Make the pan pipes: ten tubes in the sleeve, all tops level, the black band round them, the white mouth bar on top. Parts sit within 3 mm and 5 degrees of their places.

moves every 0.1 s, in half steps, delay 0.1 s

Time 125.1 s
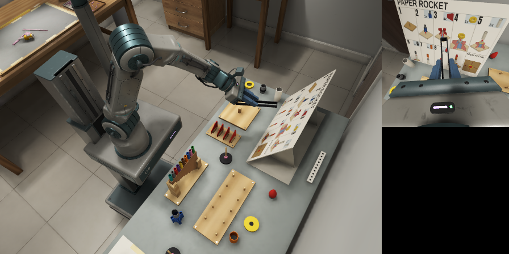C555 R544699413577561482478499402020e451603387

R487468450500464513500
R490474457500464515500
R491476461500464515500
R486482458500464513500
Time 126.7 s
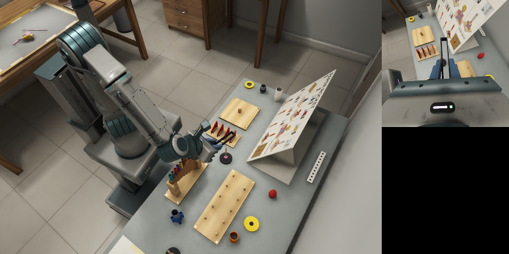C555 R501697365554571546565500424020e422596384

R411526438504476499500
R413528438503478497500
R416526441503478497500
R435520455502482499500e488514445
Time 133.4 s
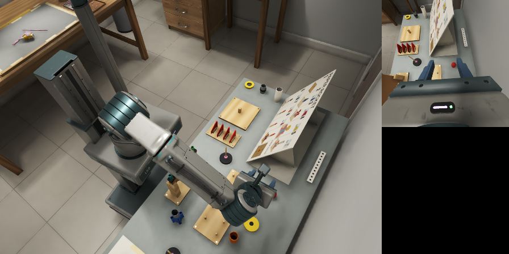C555 R541697335543567561581501442056e450620342

R598544523
R591558532
R580572537499500498500
R569580542
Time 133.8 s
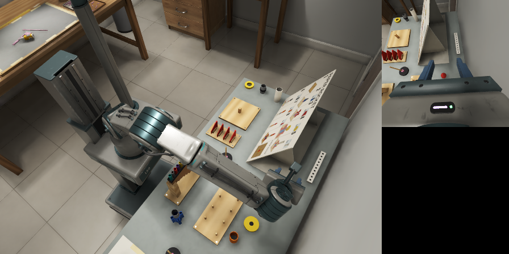C555 R562705339543567561581501442056e465632340

R563584544
R563582544
R562580542
R560576541
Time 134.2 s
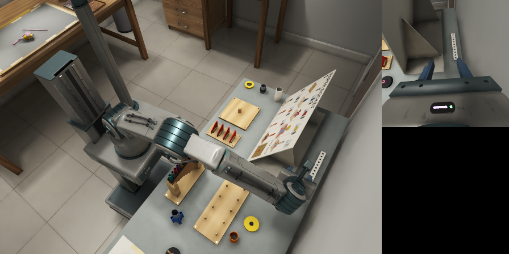C555 R577722349543567561582500442056e478645341

R547560532
R531542522
R514520511
hold
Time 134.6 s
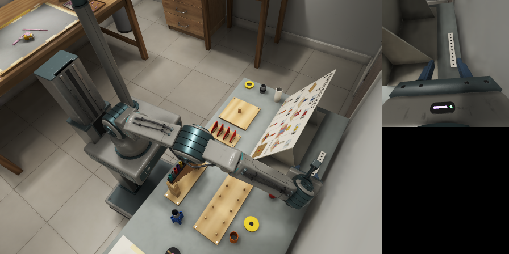C555 R587735356543567561582500442056e486657344

hold
hold
hold
hold
R515516510
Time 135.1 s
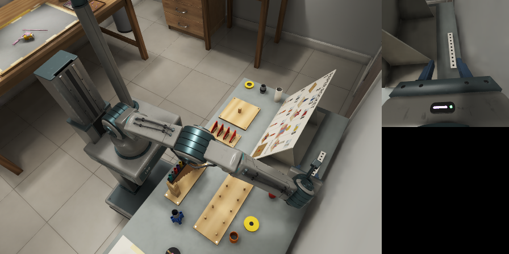C555 R587736356543567561581500442056e487657344

R530534523
R541550534
R544550535
R536548531
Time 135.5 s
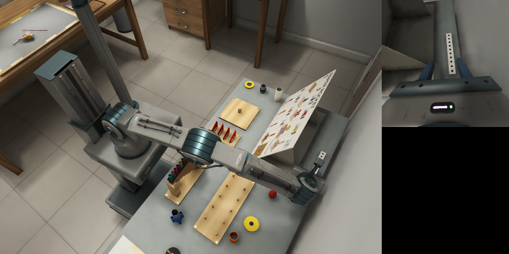C555 R594743361543567561582500442056e491664346

R526542524
R515534516
R509528510
R504518507
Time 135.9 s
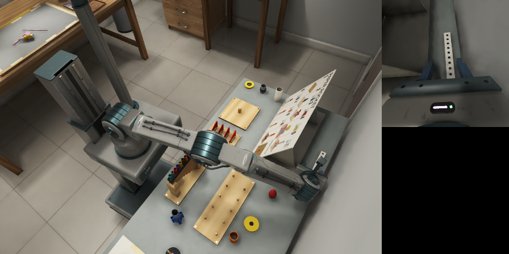C555 R599752366543567561582500442056e496675351

hold
hold
R499500498500500500493
hold
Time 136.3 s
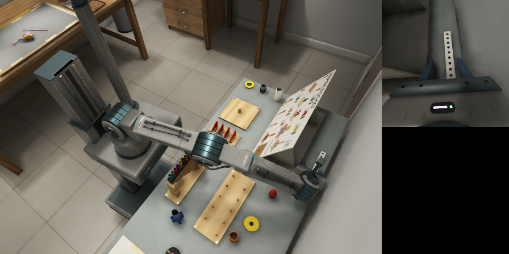C555 R599753367543567561582500442054e497677351

R500500500500500500493
hold
R500498500500500500493
hold
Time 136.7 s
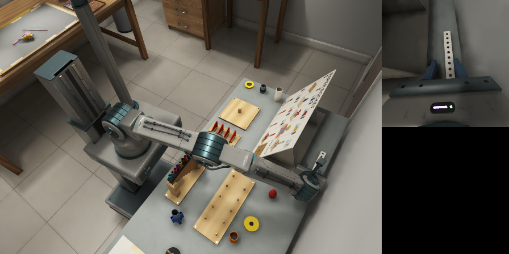C555 R599753366543567561582500442035e497677351

R500500500500500500493
hold
R500500500500500500493
hold
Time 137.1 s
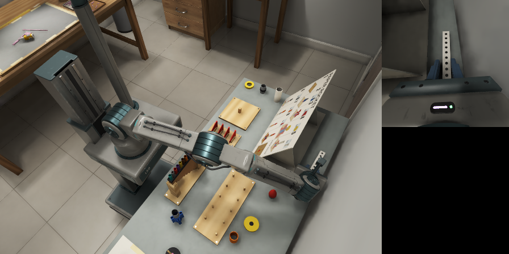C555 R599753366543567561582500442021e497677351

R500500500500500500493
hold
R498500501500500500493
hold
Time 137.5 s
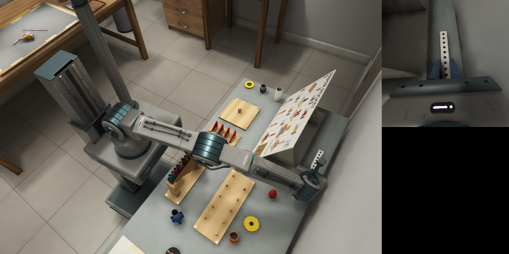C555 R599753366543567561581500442021e497677351

hold
hold
R497474503
R489446505
R480424502
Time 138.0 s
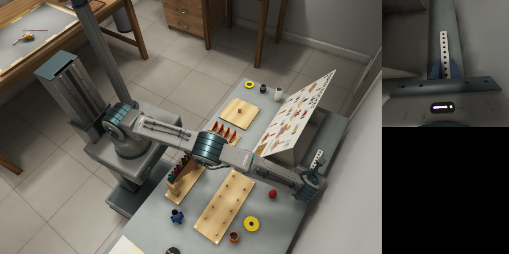C555 R599752367543567561581500442020e496675351

R469422494
R457428473
R444440450
R434458432e448452457
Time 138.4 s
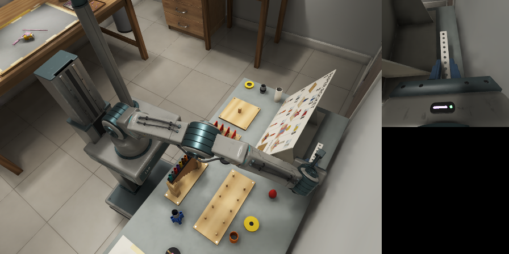C555 R593736365544567560581500442020e490658349

R430470425e445460454
R426470426
R424464433
R422458439
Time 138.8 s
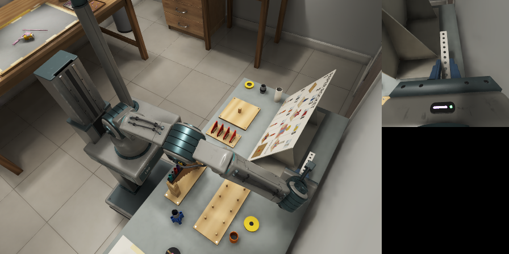C555 R578728350544567560581500442020e479648340

R420452446
R418446453
R417444460
R413448465
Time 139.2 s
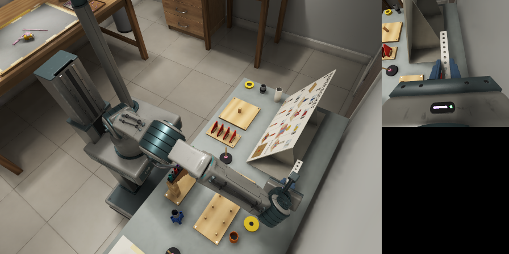C555 R561718338544567560581500442020e466637336

R408454469
R403462474
R399470482
R395482489501502502500
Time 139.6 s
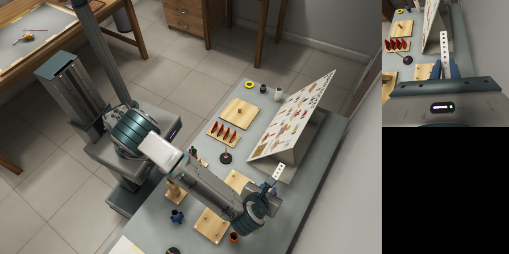C555 R542709331544567560581499442020e452625337

R393490496
R391496505
R393498512
R394500521
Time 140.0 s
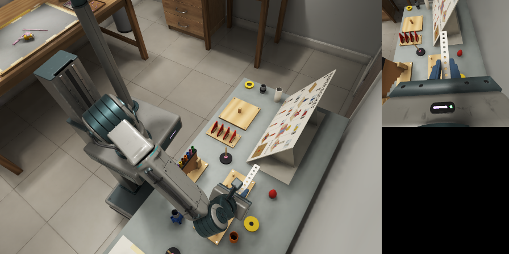C555 R519706330544567560580500441020e438616341

R396500528
R398500536
R400500542e452470543
R403500545
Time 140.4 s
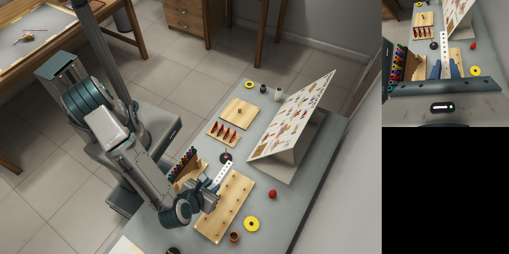C555 R496706335544567560580500441020e428608349

R409500545
R432500537
R453500524
R476500511502500499500
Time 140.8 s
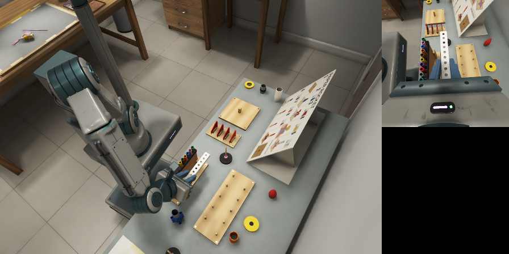C555 R478706344544567560580500441020e420602359

hold
hold
hold
R492502509505500509500
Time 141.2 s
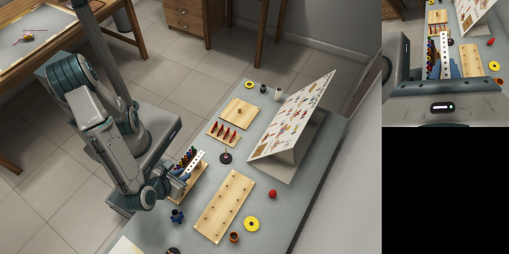C555 R475706346544566560580500441020e419601361

R487502518511500516500
R483502526514498521500
R481502528516498525500
R479502529517500524500
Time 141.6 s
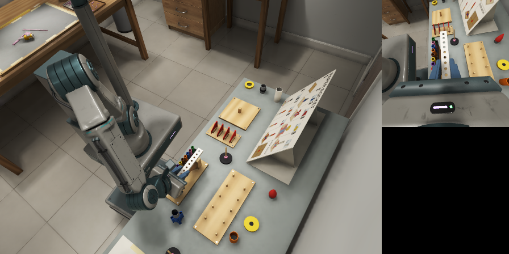C555 R473706349538566565580512441020e420601361

R481502526517500522500
R483506522514500519500
R488510516508500514500
R493512510
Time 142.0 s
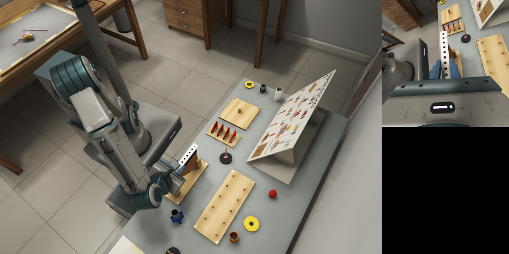C555 R469707354527564572577531444020e422602359

R497510503
R498506501
R496502501
R494500502
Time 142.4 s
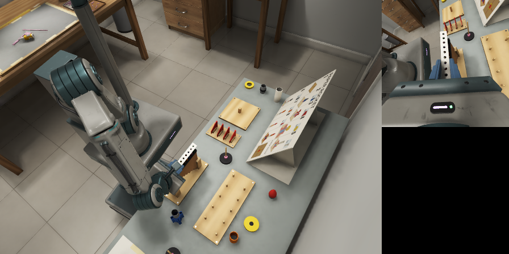C555 R467709356525563573576534444020e422603358

R496502499499500498500
R498506499492500488500
R499508498483500476500
R499506502478500469500
